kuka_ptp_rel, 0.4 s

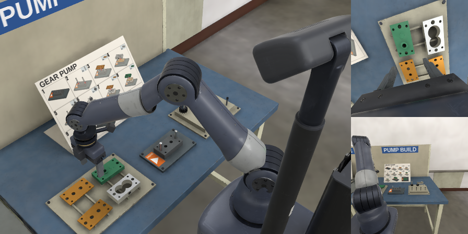R joints -30 48 68 0 64 -62, 525 269 103, -1 -1 -100, -100 -4 1, 73. Torso joints 535. Base. Camera -222 700 1081, 49 -55 -67, -74 -68 2

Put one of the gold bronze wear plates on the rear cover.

PTP_REL {A1 -3.96, A2 7.80, A3 -10.18, A4 -0.26, A5 2.07, A6 3.14}
